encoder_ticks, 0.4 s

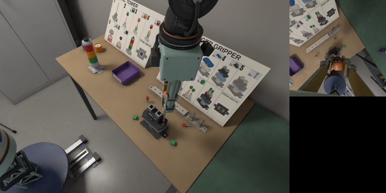R joints 39 42 87 -1 52 5, 690 -548 241, -2 -1 -100, -68 -73 2, 31. Torso joints 152. Base. Camera 428 -722 687, 40 44 -80, 73 -69 -1
2495,2521,3036,2035,2641,2100,31,152,0,0,2048

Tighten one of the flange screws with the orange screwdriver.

2500,2523,3035,2043,2644,2535,0,152,0,0,2048
